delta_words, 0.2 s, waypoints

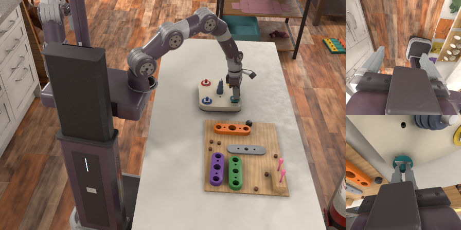R 336 1143 1515, 16 99 -5, 30 0 96, 14. L -564 932 1822, 0 100 0, 98 0 -22, 94. Base. Camera 1219, 1 64 76, 100 -1 0

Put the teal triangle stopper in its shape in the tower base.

R down 5 near 1 tipaway 1 cw 1 tipleft 1 close 6 L right 0 B500500500
